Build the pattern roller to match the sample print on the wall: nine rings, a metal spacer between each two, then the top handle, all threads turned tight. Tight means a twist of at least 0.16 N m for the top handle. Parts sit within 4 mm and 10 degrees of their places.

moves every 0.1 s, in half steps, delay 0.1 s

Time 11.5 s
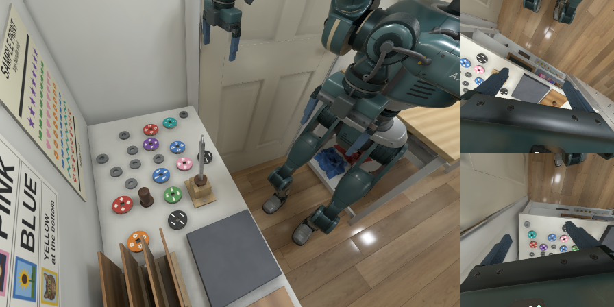C551 R501588424500600500569500428110e562499396 L564585335500600500569500428110e627537294

hold
B502502498
B507506493
B514512486
B521519478
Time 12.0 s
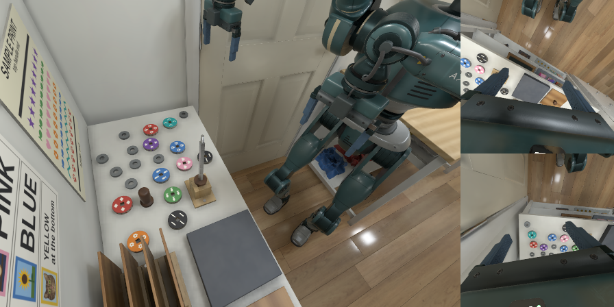C551 R501588424500600500567500426110e561499394 L562585334500600500568500427110e624537291

B526524472
B531528467
B535531463
B538533461
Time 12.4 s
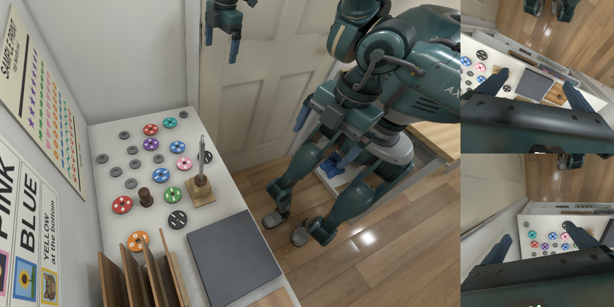C551 R502588420500600500560500420110e559499384 L555585324500600500561500420110e612537276

B539534460
B539535459
B537533461
B534530464
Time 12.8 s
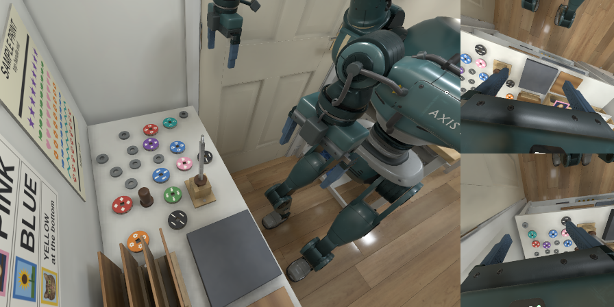C551 R503588414500600500550500414110e556499373 L544585313500600500551500414110e595537259

B530526469
B525522474
B519517480
B512511487
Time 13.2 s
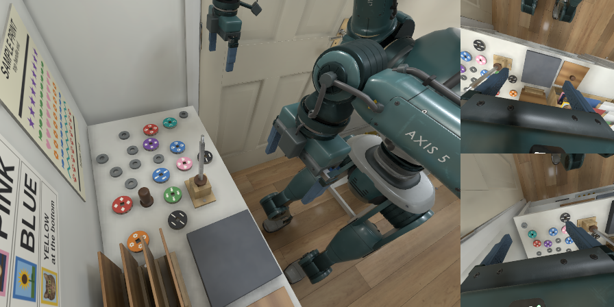C551 R503588411500600500543500410110e552499365 L535585306500600500543500410110e582537248

B505505494
hold
hold
hold
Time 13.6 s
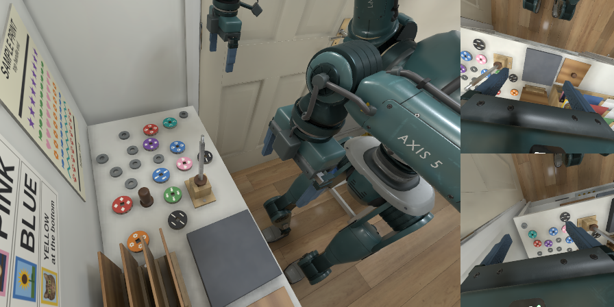C551 R503588411500600500542500409110e552499364 L534585307500600500543500410110e581537247

hold
hold
R500506500e500506500 L500506500e500506500
R500518500e500518500 L500518500e500518500
R500532500e500532500 L500532500e500532500
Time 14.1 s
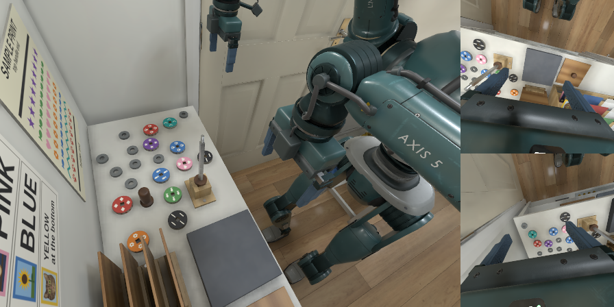C551 R503589411500600500542500409110e551500364 L534586306500600500543500410110e581538247

R500544500e499542501 L500544500e500542500
R500554500e496548501 L500554500e499550499
R500554500e496548501 L500554500e499550499
R500546500e499544499 L500546500e500544500
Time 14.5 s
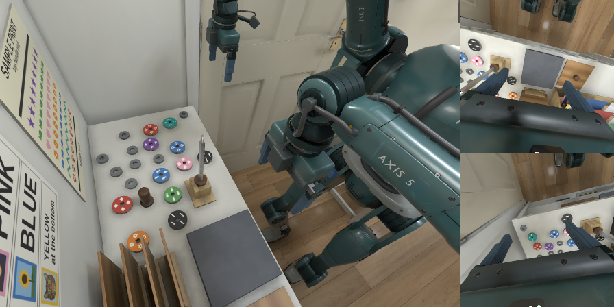C551 R503599411500600500542500409110e551510364 L534596306500600500543500410110e581548247

R500540500e500540500 L500540500e500540500
R500540500e500540500 L500540500e500540500
R500540500e500540500 L500540500e500540500
R500540500e501540499 L500540500e500540500
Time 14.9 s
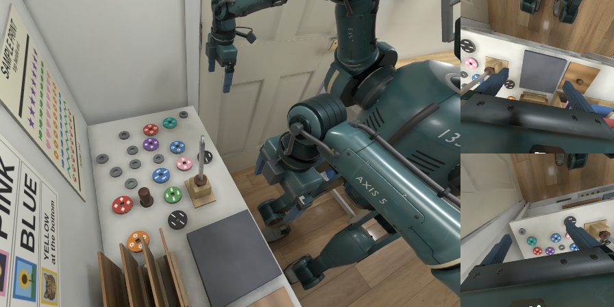C551 R503608411500600500542500409110e551519364 L534605306500600500543500410110e581557247

R500538500e501540499 L500538500e500540500
R500538500e503540500 L500538500e500540500
R500540500e501542499 L500540500e500542500
R500540500e501542499 L500540500e500542500
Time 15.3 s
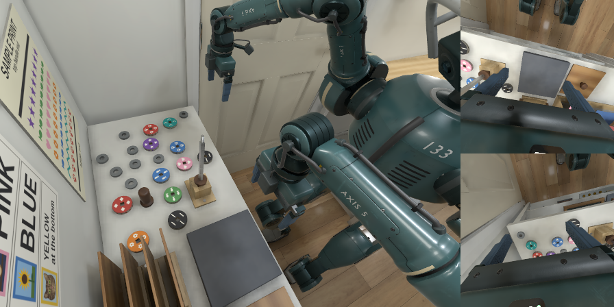C551 R503618411500600500542500409110e551527364 L534615306500600500543500410110e581566247

R500534500e504540499 L500534500e501538501
R500520500e506528500 L500520500e501526501
hold
hold
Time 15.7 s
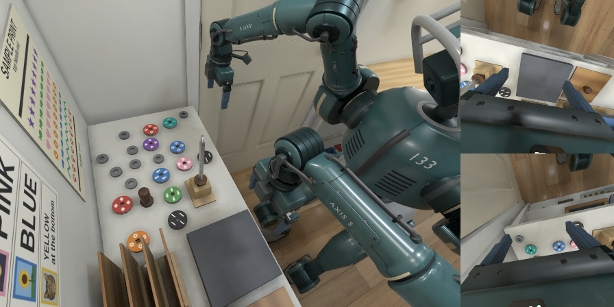C551 R503622411500600500542500409110e552533364 L534619306500600500543500410110e581571247

hold
hold
hold
R513490518509498486460 L502502490
